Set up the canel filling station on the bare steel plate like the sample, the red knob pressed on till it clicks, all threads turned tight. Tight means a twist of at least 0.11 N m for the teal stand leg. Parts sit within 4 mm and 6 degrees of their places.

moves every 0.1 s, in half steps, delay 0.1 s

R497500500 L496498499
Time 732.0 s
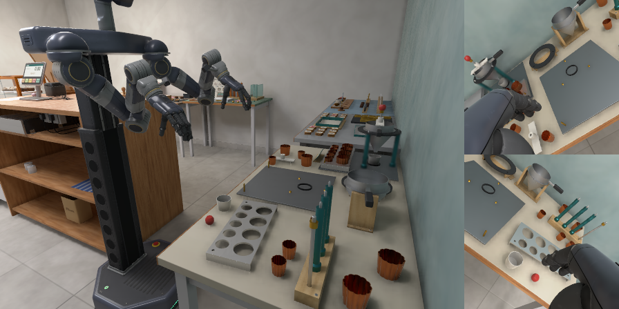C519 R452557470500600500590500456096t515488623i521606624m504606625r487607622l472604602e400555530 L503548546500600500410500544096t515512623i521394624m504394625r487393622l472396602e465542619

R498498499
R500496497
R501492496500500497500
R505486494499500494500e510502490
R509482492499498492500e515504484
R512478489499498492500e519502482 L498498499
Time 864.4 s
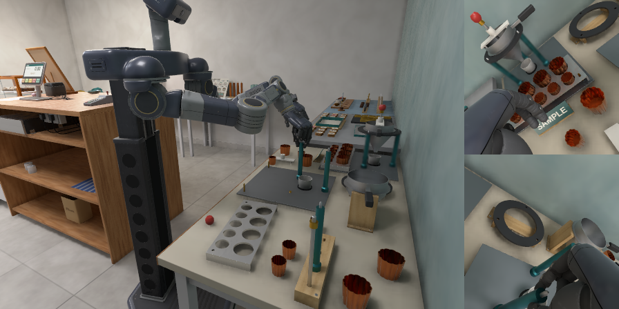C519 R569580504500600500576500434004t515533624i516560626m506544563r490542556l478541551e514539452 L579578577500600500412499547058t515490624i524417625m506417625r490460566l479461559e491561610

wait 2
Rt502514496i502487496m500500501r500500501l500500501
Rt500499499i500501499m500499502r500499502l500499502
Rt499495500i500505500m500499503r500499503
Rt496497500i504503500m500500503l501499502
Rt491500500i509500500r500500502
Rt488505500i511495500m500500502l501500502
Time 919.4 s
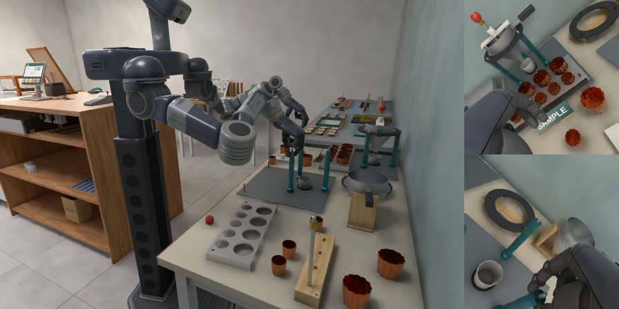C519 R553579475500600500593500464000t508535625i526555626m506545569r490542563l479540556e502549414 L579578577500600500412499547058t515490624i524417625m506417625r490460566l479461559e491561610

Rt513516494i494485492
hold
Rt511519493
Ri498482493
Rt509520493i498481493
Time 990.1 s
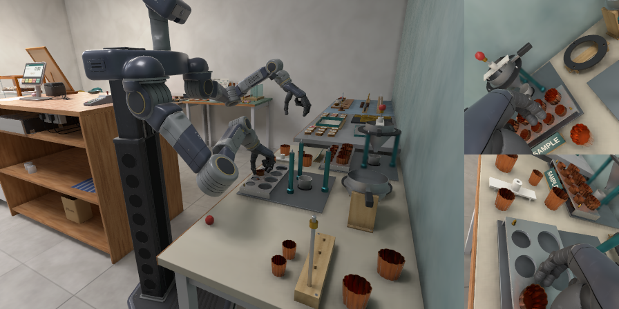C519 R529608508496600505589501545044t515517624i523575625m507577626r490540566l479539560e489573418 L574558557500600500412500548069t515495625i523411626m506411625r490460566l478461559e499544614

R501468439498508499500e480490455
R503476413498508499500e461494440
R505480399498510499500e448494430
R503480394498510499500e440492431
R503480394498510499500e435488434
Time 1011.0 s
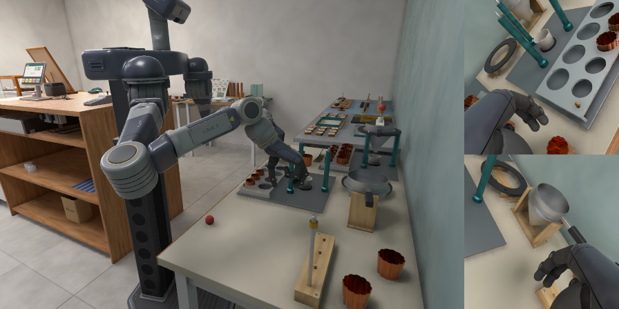C519 R537581419499600500600501505043t515517624i524576625m506576625r490541566l479539559e448551378 L548603555500600500444500583048t515485625i524422625m506422625r490460566l478461560e468573607

R511486460500502500500
R504492480
hold
hold
hold
hold
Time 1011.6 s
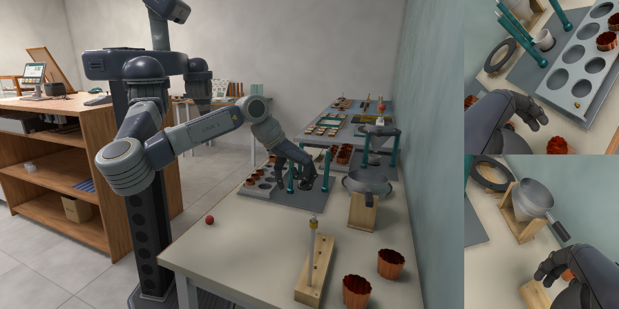C519 R540579411499600500600501504043t515517624i524576625m506576625r490541566l479539559e446548377 L548603555500600500444500583048t515485625i524422625m506422625r490460566l478461560e468573608

R499498502
R500500503
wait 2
R497498500
hold
L499502502
L499516502
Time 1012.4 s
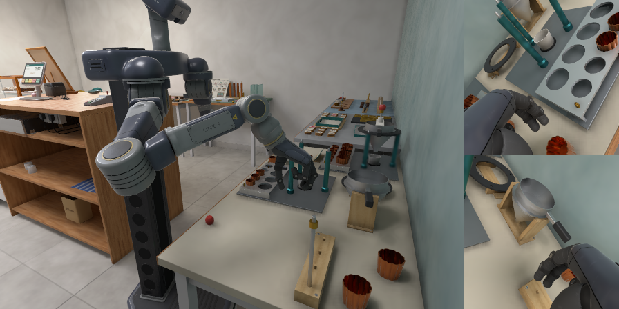C519 R540579412499600500600501503043t515517624i524576625m506576625r490541566l479539559e447549377 L548603555500600500444500583048t515485625i524422625m506422625r490460566l478461560e468573608

L497532503t500495500i500504500m500504500
L497538503t500494500i500505500m500505500
L497536503t500494500i500505500m500505500
L499522502t500495500i500505500m500505500
Lt500495500i500505500m500505500
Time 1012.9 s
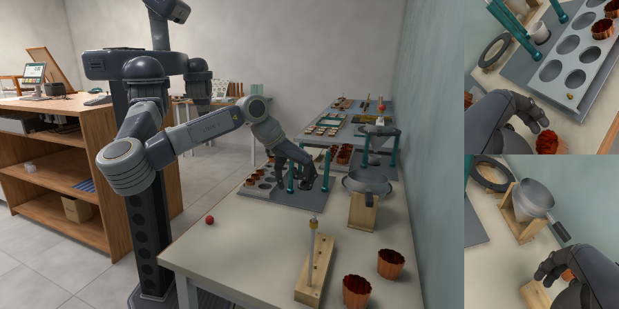C519 R540579412499600500600501503043t515517624i524576625m506576625r490541566l479539559e447549377 L548611555500600500444500583039t515480625i523426625m506426625r490460566l478461560e465576605

Lt500495500i500505500m500505500
Lt500495500i500505500m500505500
Lt500498500i500501500m500501500
Lt501493498i500503499m500502499r500500499l501500499
Lt501487497i499505499m500504498r500500497l501500497
Lt501486496i499506498m500506497
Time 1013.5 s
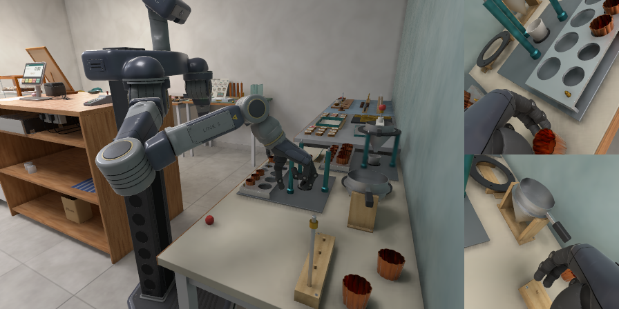C519 R540579412499600500600501503043t515517624i524576625m506576625r490541566l479539559e447549377 L548612555500600500444500583030t515476625i524431626m506431626r490460566l479461560e465577604

L497496500i499507498m500506498r500500497l501500497
L497478500t501486497i499508498m500507498r500500497l501500497
L498458499r500500497
L495434491r500500497l500500498e525472523
L489422476r500500497l500500498e531466525
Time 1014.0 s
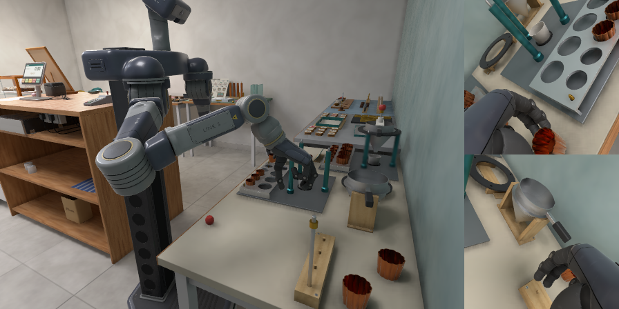C519 R540579412499600500600501503043t515517624i524576625m506576625r490541566l479539559e447549377 L548607555500600500444500583028t515475624i524431625m506432625r490460561l479461555e466575606

L477440443500502500500
R497500500 L468472412r500499498l500499498
L462496397
L462508395500502500500
L464514401r499499499l500499499e539518475
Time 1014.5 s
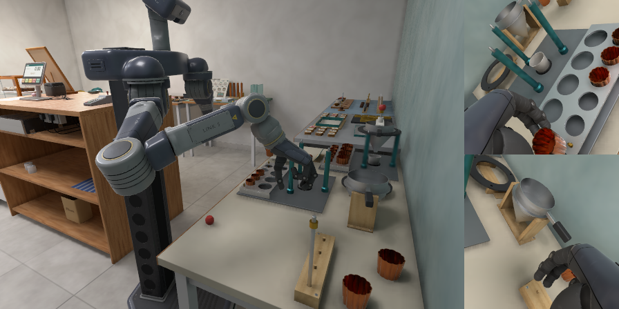C519 R540579412499600500600501503043t515517624i524576625m506576625r490541566l479539559e446549377 L541595538500600501445500583028t515475625i524431625m506432625r491460558l479460552e474573607

L467516417499502502500
L479522447
L489526476r500499499l500499500
L495518493498500499500
L497506500
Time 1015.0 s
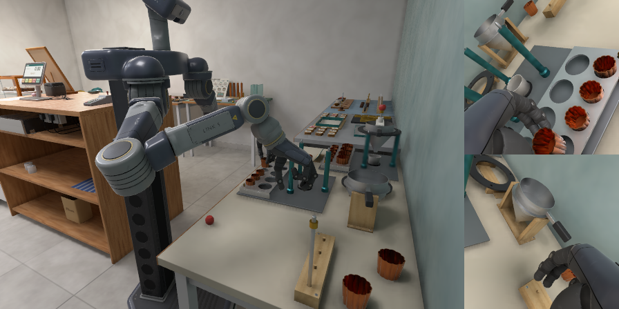C519 R540579412499600500600501503043t515517624i524576625m506576625r490541566l479539559e446549377 L534601519499600501446499584028t515475625i524431625m506432625r490459557l478459551e480578601

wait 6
L499500502
hold
hold
L499498502
L499502502502500501500
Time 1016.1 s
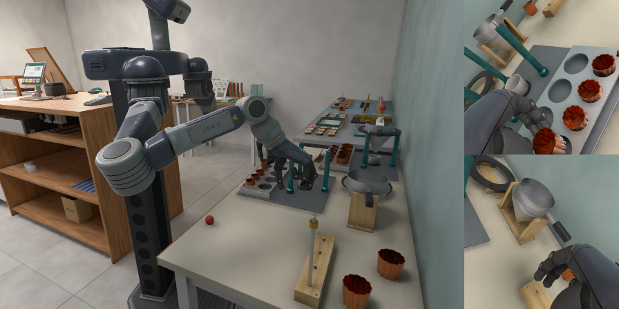C519 R540579412499600500600501503043t515517624i524576625m506576625r490541566l479539559e446549377 L534602519500600500446500584028t515475625i524431625m506432625r490458556l478458551e479578600

L499510502503500505500
L499518502503500505500
L499524502
L497526500
L497524500
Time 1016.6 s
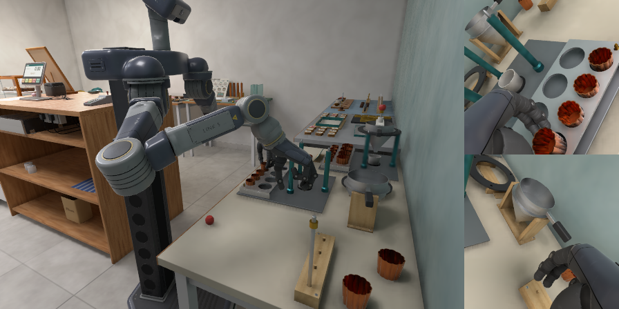C519 R540579412499600500600501503043t515517624i524576625m506576625r490541566l479539559e446549377 L534607519497600502446497584028t515475625i524431625m506432625r490458556l478458551e479579600

L497516500t501493498i500504499m500503499
L499508502t501500500i500501500m500501500
Lt500501500i500498500m500498500
L499502502t500502500i500496500m500496500
Lt500503500i500495500m500495500
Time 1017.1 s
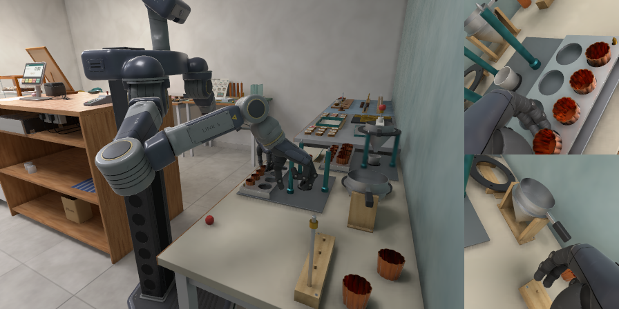C519 R540579412499600500600501503043t515517624i524576625m506576625r490541566l479539559e446548377 L534609519497600502446497584031t515477625i524431625m506432625r490458556l478458551e477579600

Lt500506500i500492501m500492501r500501502l500501501
Lt500505500i500491501m500492501l500500503
Lt500502500i500491501m500493501r500501506l500501504
Li500492500r500501504
Lm500496501l501503504
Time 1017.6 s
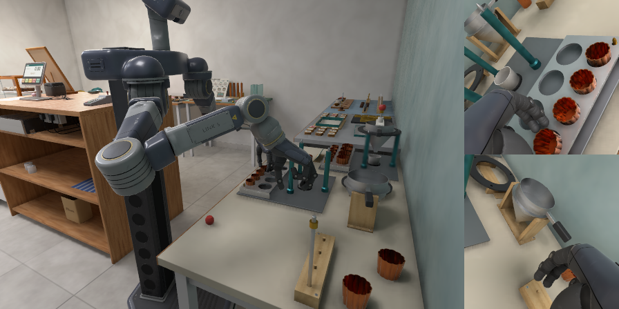C519 R540579412499600500600501503043t515517624i524576625m506576625r490541566l479539559e446549377 L534609519497600501446497584044t515482625i523423625m506424625r490459561l478459555e477580600

Lr500500502l501502503
Lm500497501r500500502l501501503
Li501500500r500500502
Lr500500502l500500502
Li500502500r500500502l500500501
L499492502
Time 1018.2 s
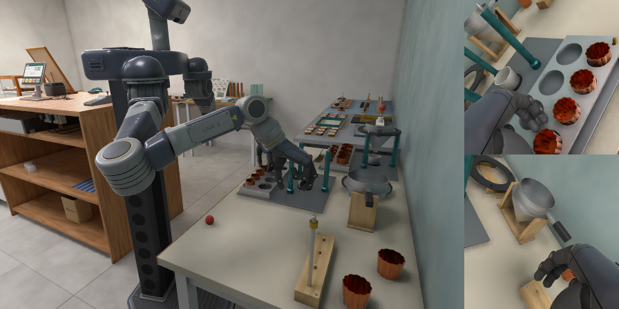C519 R540579412499600500600501503043t515517624i524576625m506576625r490541566l479539559e446549377 L534609519497600501446497584046t515482625i524419625m506423625r490460565l479461559e477580600

L499474502i500503500r500500501
L500446503i500504500m500501500
L503420505m500503499
L520422523t500503499i500499500m500501499
L545446549i500498500
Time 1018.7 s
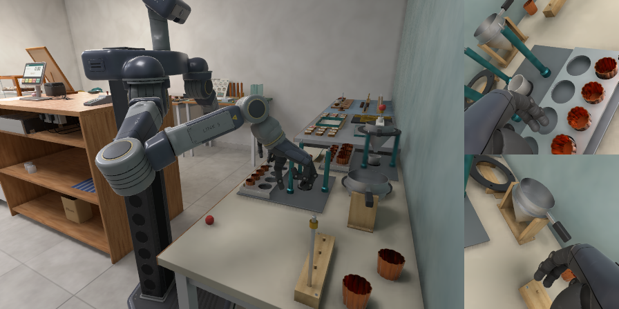C519 R540579412499600500600501503043t515517624i524576625m506576625r490541566l479539559e446549377 L535596520497600502446497584044t515482625i524424625m506423625r490460566l479461560e484577601

L564476570500498500500t500502500m500499500
L574504577498498499500e496480520
L576518581
L576520581
L575522579500498497500
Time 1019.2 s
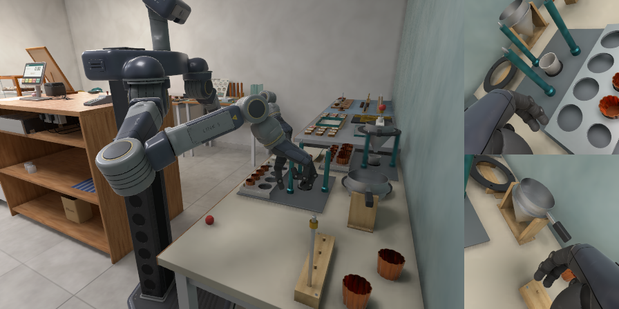C519 R540579412499600500600501503043t515517624i524576625m506576625r490541566l479539559e446549377 L555594540497600501446498584048t515485624i524422625m506422625r490460566l479461560e487570606

L575522579
L574520580e527478504
L574520580e533474504
L572520576500498497500e537478499
L567518570e539480493
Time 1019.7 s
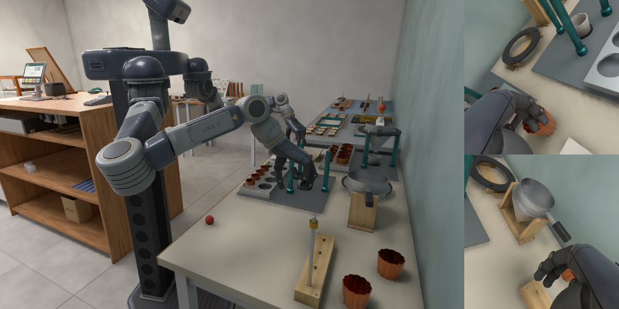C519 R540579412499600500600501503043t515517624i524576625m506576625r490541566l479539559e446549377 L576600561498600500445499583048t515485625i524422625m506422625r490460566l479461560e492565606

L553516558e536482490
L539510541e529484493
L521506525
hold
hold
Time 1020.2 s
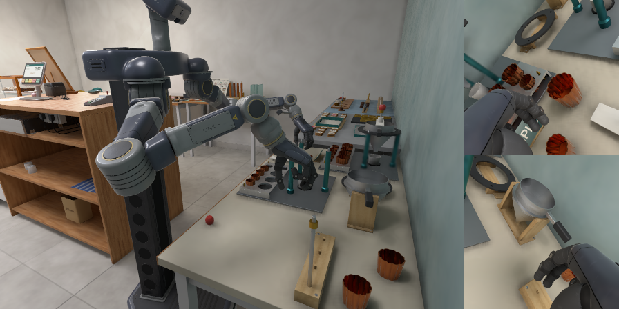C519 R540579412499600500600501503043t515517624i524576625m506576625r490541566l479539559e446549377 L588603573499600500444499583048t515485625i524422625m506422625r490460566l479461560e501561605

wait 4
L498498499
hold
hold
L497516500498504499500
L496534499500510497500t500495500i500504500m500504500
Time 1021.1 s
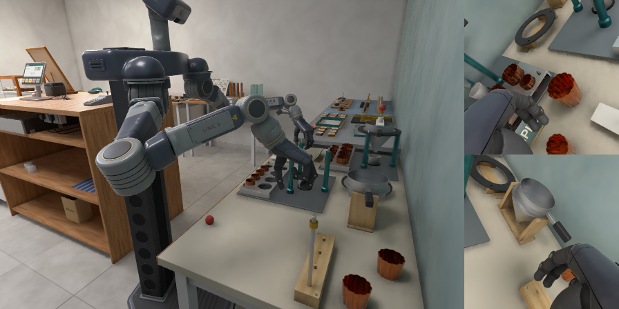C519 R540579412499600500600501503043t515517624i524576625m506576625r490541566l479539559e446549377 L588603573499600501444499583048t515485625i524422625m506422625r490460566l479461560e501561605

L497540497500512497500t500494500i500505500
L498534499500512500500i500505500m500504500
L497520500500506500500t500495500i500505500m500504500
Lt500496500i500504500m500504500
Lt500496500i500505500m500504500
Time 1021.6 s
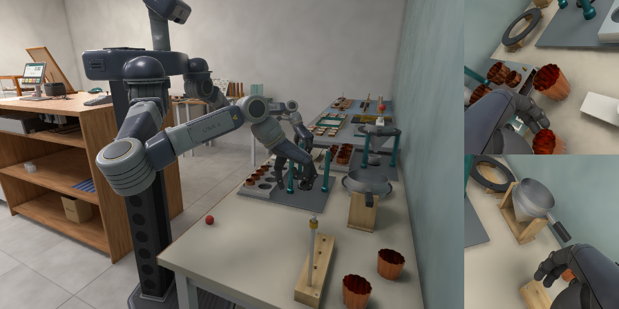C519 R540579412499600500600501503043t515517624i524576625m506576625r490541566l479539559e446549377 L588612572500600500452500588036t515479625i524428625m506427625r490460566l479461560e501564602

Lt500495500i500505500m500504500
Lt500499500i499500500m500504500
Lt500497499i499501500m500501500
Lt501492498i499503499m500502499r500500499l500500499
Lt501489498i500505499m500503499r500500497l501500497
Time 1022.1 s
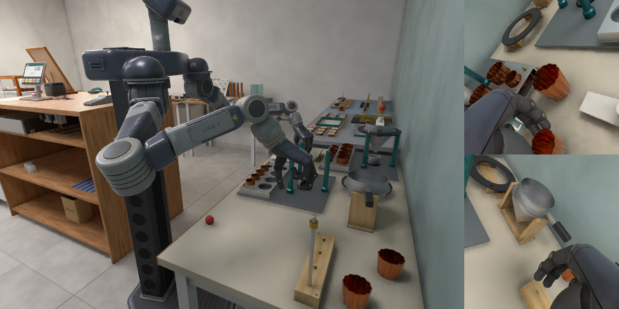C519 R540579412499600500600501503043t515517624i524576625m506576625r490541566l479539559e446549377 L587612572500600500452500588031t515477625i523431626m506431625r490460566l479461560e501564602

L497496500
L495482496i500505499m500504499r500500497l501499497
L489466491t500491498r500500497l501499497
L469460475500498500500i499506499m500505498r500500497e477498515
L450460457500494500500r500500497l500500498e462506518
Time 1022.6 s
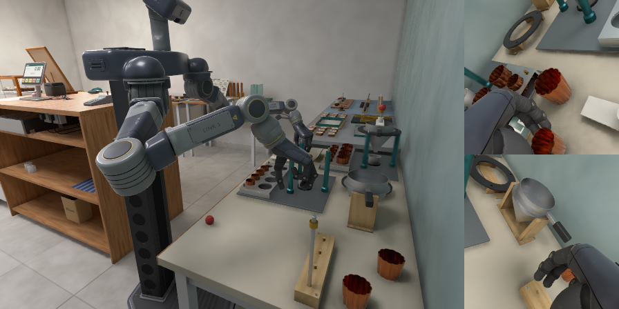C519 R540579412499600500600501503043t515517624i524576625m506576625r490541566l479539559e446549377 L587609571500600500452500588029t515475624i524431625m506431625r490460562l479460555e501564603

L436458443500492500500t501490498r500499497l500500498
L429458438500492500500t501488497l500500498
L427462434499494502500t501487497i499506498m500506498r500499498l500499498
L426470430499494502500i499507498e465516502
L423480430500492500500r499499499e464518500
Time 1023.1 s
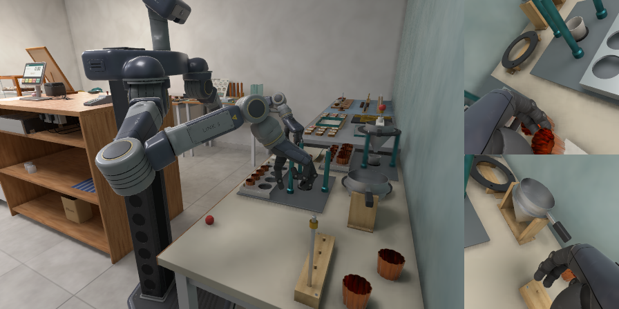C519 R540579412499600500600501503043t515517624i524576625m506576625r490541566l479539559e446549377 L570598557501600500446500584028t515474624i524432625m506431625r490459558l479460552e489568606

L423490430500492500500r499499499l500499499e467524494
L423502430499492502500e467530486
L423510430499492502500e468532482
L429514438500494500500r500499499
L442516448500494500500
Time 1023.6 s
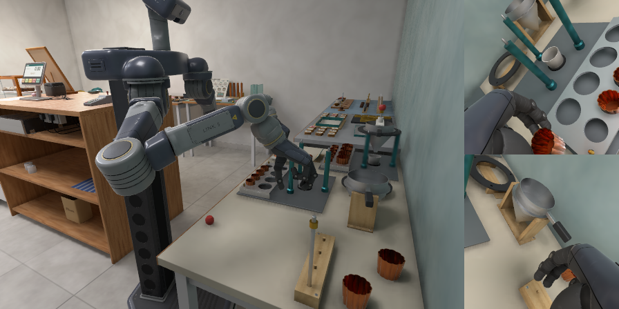C519 R540579412499600500600501503043t515517624i524576625m506576625r490541566l479539559e446549377 L549597538501600500440500580028t515474624i524432625m506431625r490458556l478458551e479575604

L464520468
L483524486
L494518498
hold
L499500502
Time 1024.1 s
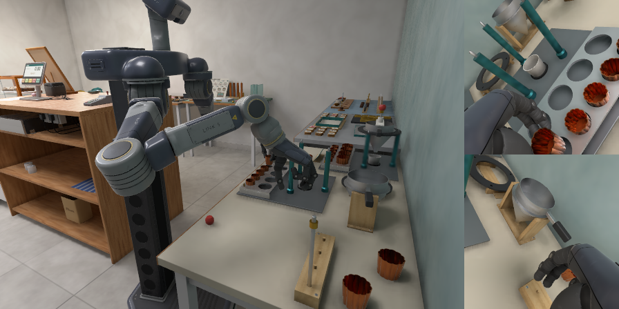C519 R540579412499600500600501503043t515517624i524576625m506576625r490541566l479539559e446549377 L540602530501600500437500578028t515474624i524432625m506431625r490457556l478458551e473580600

hold
L497500500
L499506502499500504500
L497514503499498507500
L497522503501498506500
L497526500
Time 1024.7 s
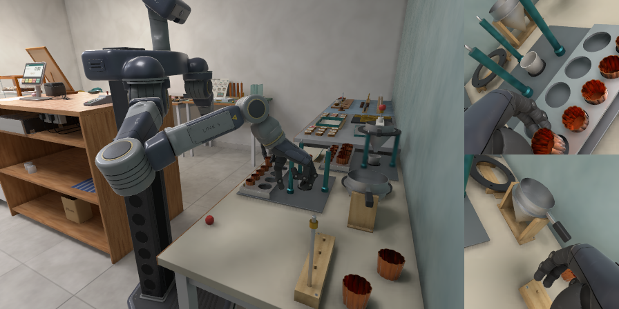C519 R540579412499600500600501503043t515517624i524576625m506576625r490541566l479539559e446549377 L540604530497600500437498577028t515474624i524432625m506431625r490457556l478458551e473580600

L497526500
L497522500t501490498i499505499m500504499
L499512502t500497500i500502500m500502500
L500504500t500501500i500499500m500499500
Lt500502500i500497500m500497500
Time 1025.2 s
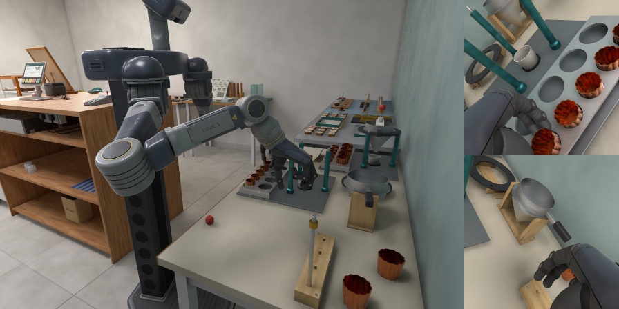C519 R540579412499600500600501503043t515517624i524576625m506576625r490541566l479539559e446549377 L540609530497600500437498577029t515476625i524432625m506431625r490457556l478458551e470582598

Lt500502499i500495500m500496500
Lt500503499i500494500m500494500
L499502502t500505500i500491501m500492501r500500503l500501504
Li500491501m500492501r500501504l500501503
Lt501502500i500492501m500493501r500502507l501502505
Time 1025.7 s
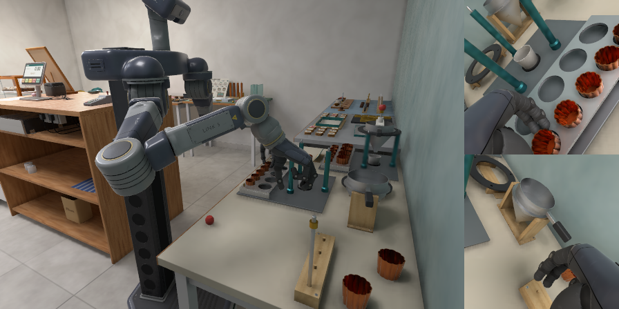C519 R540579412499600500600501503043t515517624i524576625m506576625r490541566l479539559e447549377 L540609530497600500437498577040t514481624i524427625m506425624r490458558l478459553e470582598

Li500493500m500495501r500501504l500500503
Lr500500504l500500503
Lr500500502l500500502
Li500499501m500497502r500500502
Lr500500502l500500501
L499504502502500501500i500501501l501500501
R501500498498502499500t500496500i500504500m500505500 L499502502i500501500r500501501
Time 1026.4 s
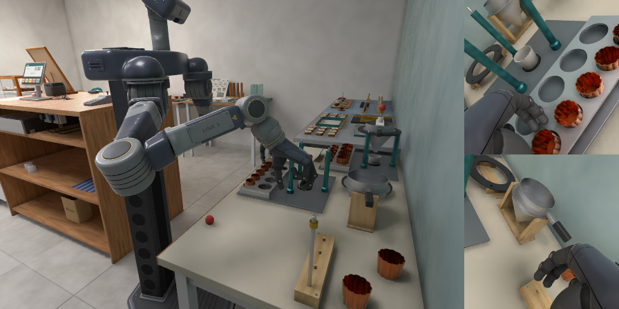C519 R540579412499600500600501503043t515517624i524576625m506576625r490541566l479539559e447549377 L540609530497600500437498577046t515482624i524421626m506423625r490459565l478460558e470582598

R513504487498510499500t500489500i500511500m500512500 L499488502i500502500m501497501
R527512476500518500500 L502472501l500501501
R544520458500530500500 L516458505500494500500i500502500m500502500
R554526443501540498500 L532448511501486498500m500504499
R555530429500548497500e539502509 L551442516501480498500e561472513
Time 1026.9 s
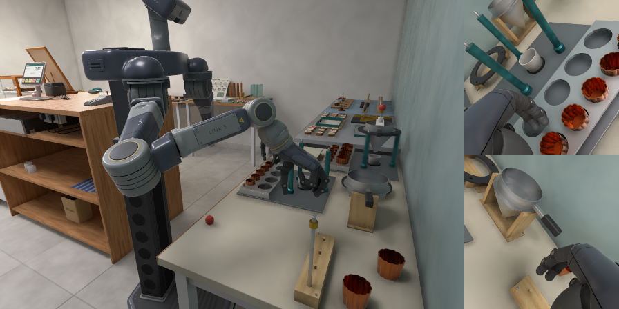C519 R546582406499600500599501489064t515507624i524586625m506587625r490541566l479539559e450549378 L542604530497600501435498576046t515482624i524423626m507420626r490460566l479461559e474580599

R554532417498552499500e541498510 L565438521501474498500e568464514
R549534411498554499500e542502511 L572438522500472497500e571460511
R538534408498556499500e538504513 L571438521500472497500
R527534403498556499500e536504513 L563442520500474497500
R516532400497554497500e531502512 L553452517500478497500
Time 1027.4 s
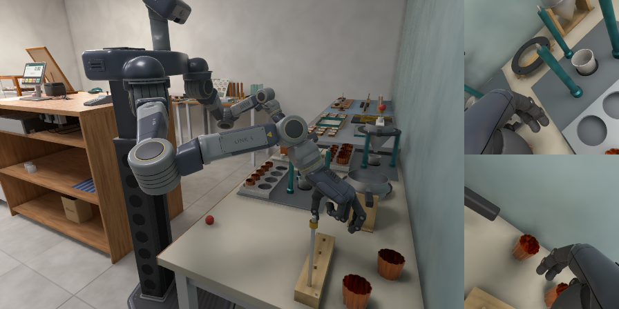C519 R560591383499600501583501444065t515507624i524587625m506587625r490541566l479539559e461550380 L559588535498600501419498559044t515482624i524424626m507424625r490460566l478461559e492571602

R507530405497548497500e530502511 L538464513500484497500
R502526414498542499500e527500511 L525474510501488498500
R497520433498534499500e524498509 L513488506
R495512455498524499500 L503496503
R495504478
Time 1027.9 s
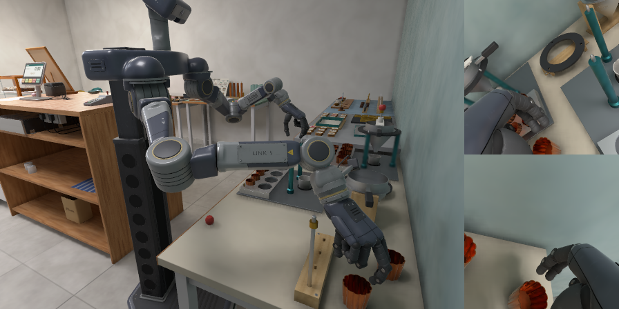C519 R562600359500600500552500415065t515507624i524587625m506587625r490541566l479539559e468550383 L570579538499600501412499547044t515482624i524424626m507424625r490460566l478461559e501564602

hold
R497498500
hold
R499502502
R499518502
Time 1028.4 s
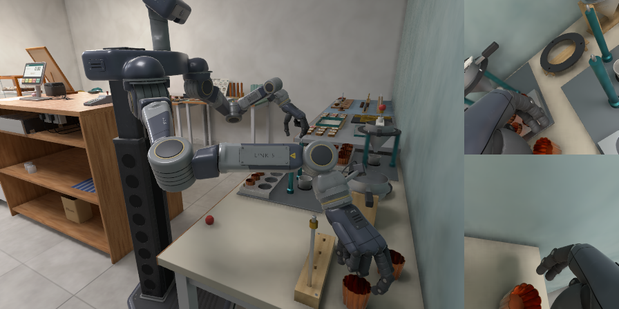C519 R561600356500600500548499412065t515507624i524587625m506587625r490541566l479539559e469550383 L570579538499600501412499547044t515482624i524424626m507424625r490460566l478461559e501564602

R499534502t500505500i500495500m500496500
R497540503t500506500m500495500
R496536502t500506500i500495500m500495500
R497520500500502500500t500505500i500495500m500495500
R499506502t500504500i500495500m500495500
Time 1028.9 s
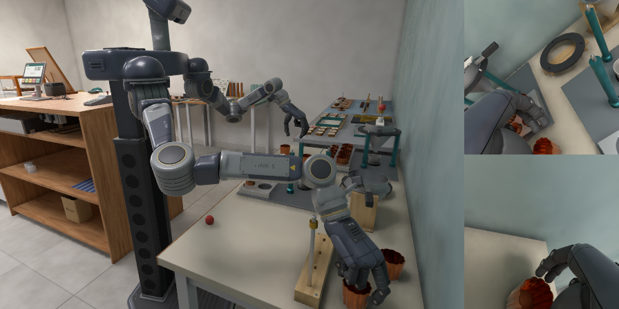C519 R561609356500600499548500412055t515512624i524582625m506583625r490541566l479539559e469554385 L570579538499600501412499547044t515482624i524424626m507424625r490460566l478461559e501564602

R499498502500500500500t500504500i500495500m500495500
R497498500t500504500i500495500m500495500
Rt499500500i499500500m500499500
Rt500505499i499498499m500498499r500500499
Rt501511499i499496500m500496499r500500497l500500498
Rt501514498i500494499m500495498l501500497
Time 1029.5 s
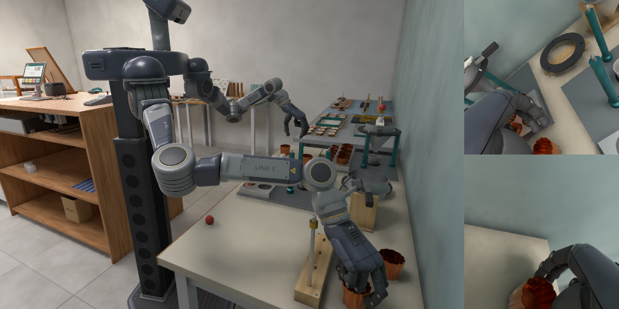C519 R561610356500600500548500412048t515514624i524577625m506578625r490541566l479539559e469555385 L570579538499600501412499547044t515482624i524424626m507424625r490460566l478461559e501564602

Rm500495499r500500497
Rt501513498i499492499m500493499r500500497l501501497
hold
R499496502r499500497l500500498
Rr499500497l500500498
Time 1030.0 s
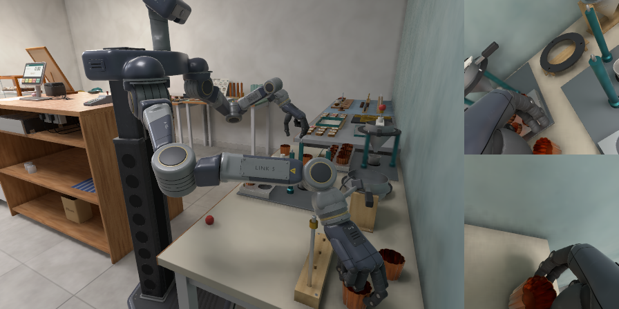C519 R561610356500600500548500412045t515516624i524577625m506577625r491541561l480540555e469555385 L570579538499600501412499547044t515482624i524424626m507424625r490460566l478461559e501564602

hold
R497496500r500501497l500501498
hold
R497488500
R499472502r500501499l500501499
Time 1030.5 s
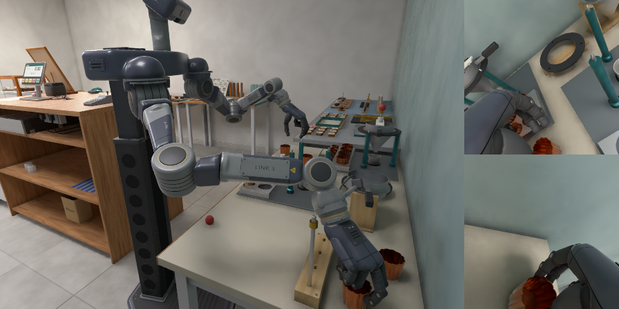C519 R561609356500600500548500412045t515516624i524577625m506577625r490541557l479540552e469554385 L570579538499600501412499547044t515482624i524424626m507424625r490460566l478461559e501564602

R505450507e511474493
R513430513e518462494
R509428533500492500500r500501499
R497444564500480500500
R482468586500470500500
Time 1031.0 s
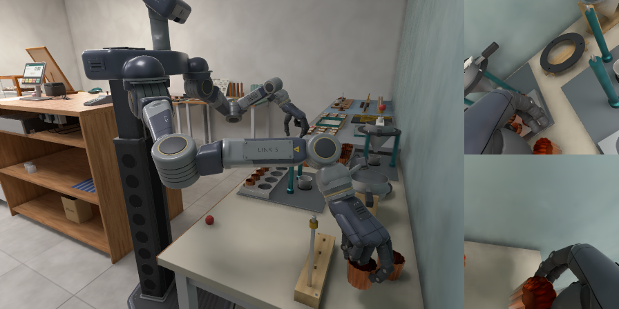C519 R563596360500600500550500413045t515516624i524577625m506577625r490542556l478541551e470548383 L570579538499600501412499547044t515482624i524424626m507424625r490460566l478461559e501564602

R472488595500466500500e468512489
R467500602502464501500e468514492
R466502603502462501500e473516496
R467502602502462501500e477516500
R468504603502464501500e482516501
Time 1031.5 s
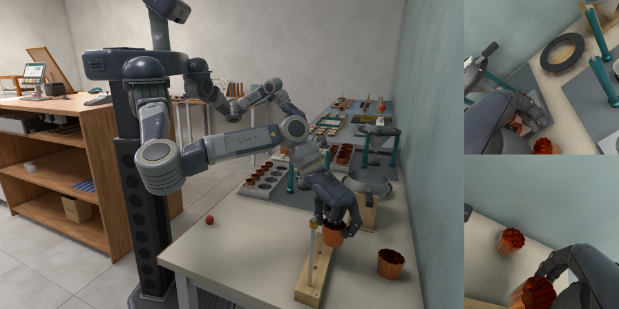C519 R557592386500600499575499433045t515516624i524577625m506577625r490543556l478541551e462551381 L570579538499600501412499547044t515482624i524424626m507424625r490460566l478461559e501564602

R468504603500464500500e489512501
R466504603500462500500e495510503
R467502602502462501500e497510503
R468502600502464501500e505506504
R467504602500464500500e511506506
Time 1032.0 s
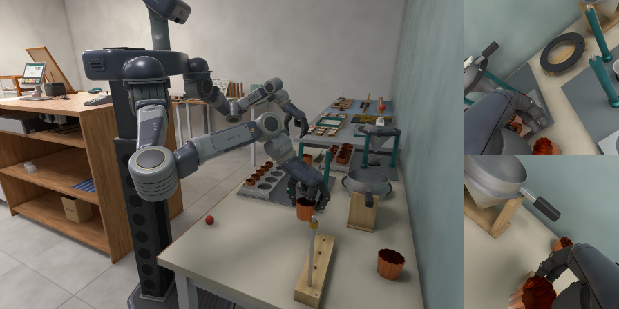C519 R549593414500600499593500463045t515516624i524577625m506577625r490543556l478541551e458555381 L570579538499600501412499547044t515482624i524424626m507424625r490460566l478461559e501564602

R467502602501464498500e514508508
R467502602502464501500e521508509
R468502600502464501500e528504513
R468502600500462500500e533504514
R467502602500462500500e539504519
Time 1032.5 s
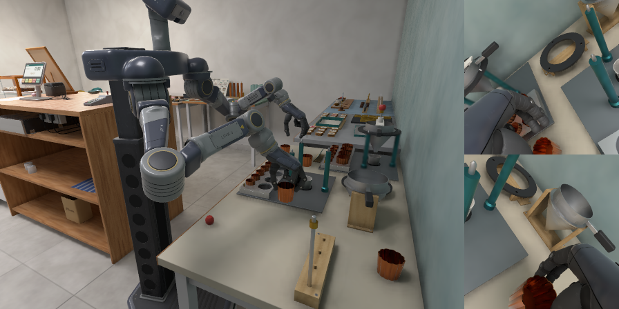C519 R541594442500600500600500497045t515516624i524577625m506577625r490543556l478541551e463557384 L570579538499600501412499547044t515482624i524424626m507424625r490460566l478461559e501564602

R467502602502464501500e544506522
R467502602502464501500e548502523
R467504595500466500500e549502529
R472504585501468498500e545502531
R479510565501476498500
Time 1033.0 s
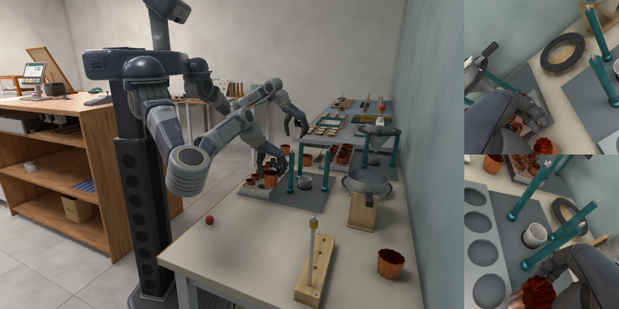C519 R532595470500600499595500532045t515516624i524577625m506577625r490543556l478541551e476557390 L570579539499600501412499547044t515482624i524424626m507424625r490460566l478461559e501564602

R486520533500488500500
R494520511
R496510502
R498502499
hold
